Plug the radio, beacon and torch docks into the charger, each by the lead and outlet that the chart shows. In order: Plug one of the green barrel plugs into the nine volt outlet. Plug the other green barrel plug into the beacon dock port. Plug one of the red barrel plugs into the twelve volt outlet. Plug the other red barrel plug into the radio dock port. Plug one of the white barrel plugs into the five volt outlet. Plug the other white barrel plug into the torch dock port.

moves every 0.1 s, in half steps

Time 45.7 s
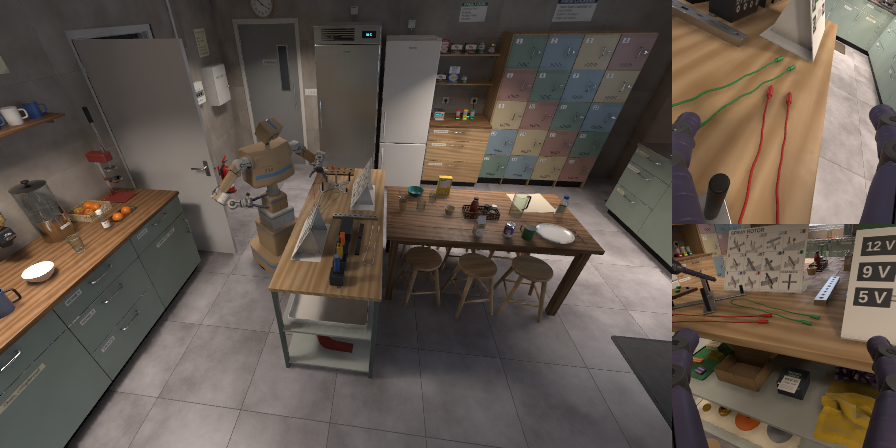C535 R362789735595507529528513405126t500426646i500574647e265791762 L453794833504529404409461484126t500575646i500426647e443805943

R499496503 L499498503
R499494503 L499496503
R499488503e504492498 L499488503e503488501
R499478503e504482498 L499478503e502476504
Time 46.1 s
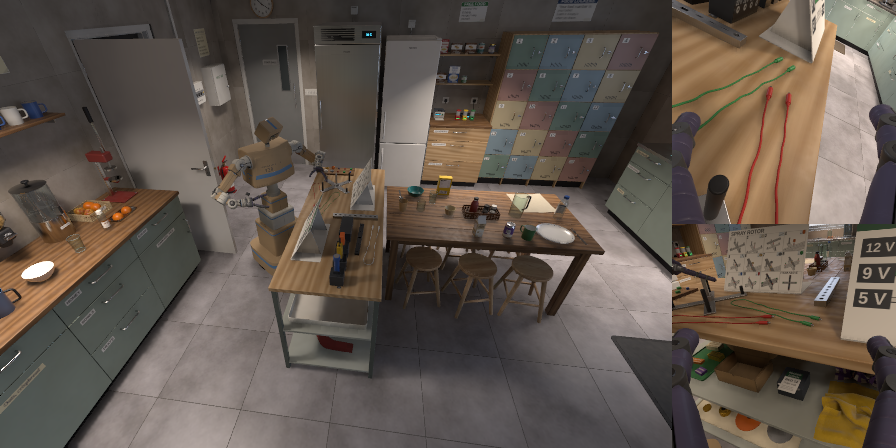C535 R362788735595507529528513405126t500426646i500574647e266790762 L453792833504529404409461484126t500575646i500426647e443804943

R499470503e504472500 L499470503e500466504
R499462503e504464498 L499462503e502458504
R499454503e504458498 L499454503e505452504
R499446503e504456498 L499448503e508448503
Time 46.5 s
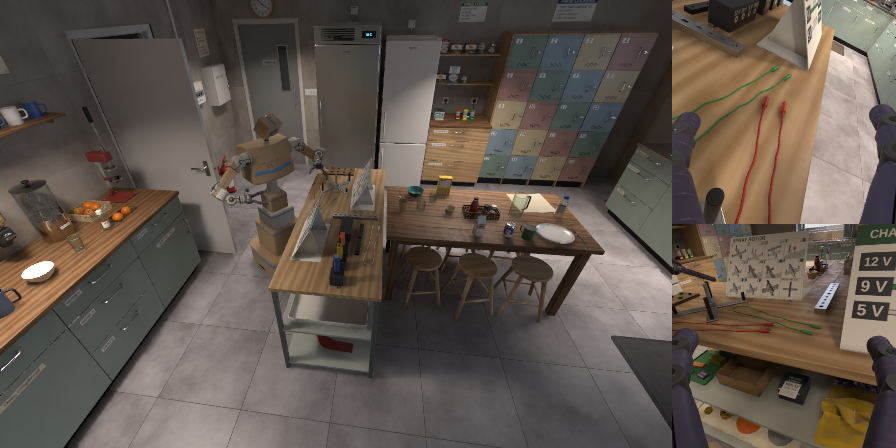C535 R362780735595507529528513405126t500426646i500574647e266783762 L453784833504529404409461484126t500575646i500426647e444795944

R499442503e504454498 L501442502e513444503
R499448503e504454498 L501448502e507448501
R499454503e504456498 L499454503e501454502
R499456503e504456498 L499456503e499456503
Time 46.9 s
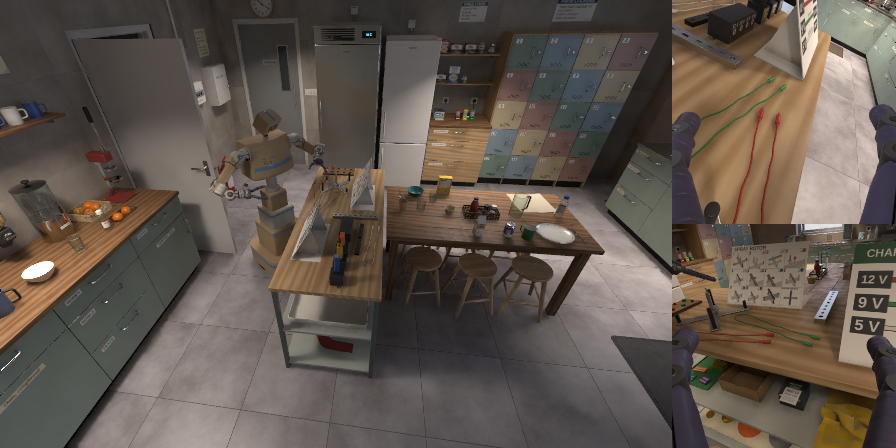C535 R362769735595507529528513405126t500426646i500574647e267774762 L453774833504529404409461484126t500575646i500426647e445784945

R499452503e502454499 L499454503e501454502
R499452503e502456499 L499454503e503454501
R499454503e504458498 L499454503e501456502
R499454503e504458498 L499454503e503454501
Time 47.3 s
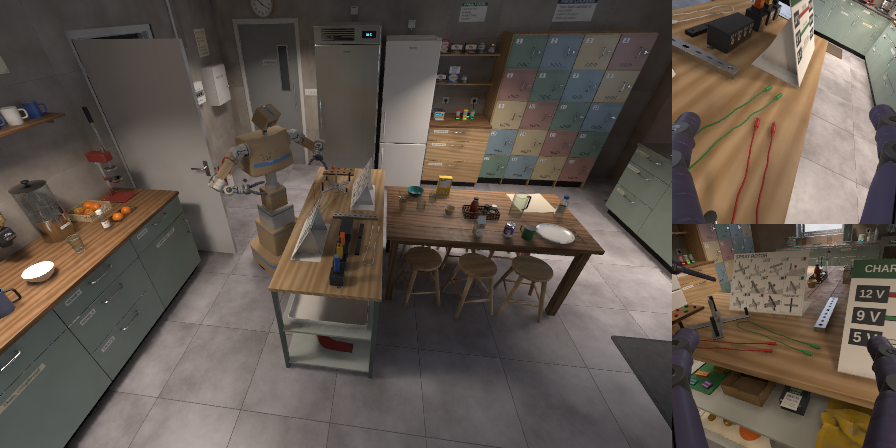C535 R362760735595507529528513405126t500426646i500574647e267765762 L453765833504529404409461484126t500575646i500426647e445775945

R499452503e502456499 L499454503e501454502
R499456503e502458499 L499458503e498458501
R499458503e502458499 L499458503e498458501
R499456503e504458498 L498456501e502456499
